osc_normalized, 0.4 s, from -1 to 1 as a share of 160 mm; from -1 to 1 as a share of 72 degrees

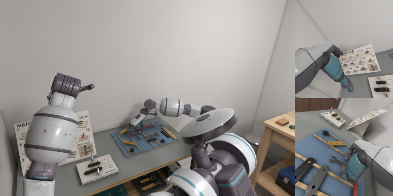R 786 -161 23, 1 2 -100, 25 97 2, 10, tips 24 36 133, 26 80 135, 8 54 93. L 659 397 449, 24 -8 -97, -97 -4 -24, 119, tips 22 14 152, 30 -130 154, 6 -130 154. Base. Camera -164 690 884, 64 -65 -40, -70 -71 3

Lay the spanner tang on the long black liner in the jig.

[-0.019, 0.017, -0.064, 0.011, -0.002, 0.001, 0.88, 0.001, 0.008, -0.003, 0.001, -0.015, -0.002, 0.000, -0.005, -0.006, 0.000, 0.000, 0.000, 0.000, 0.000, 0.000, -1.00, 0.000, 0.000, 0.000, 0.000, 0.000, 0.000, 0.000, 0.000, 0.000, 0.000, 0.000, 0.000]
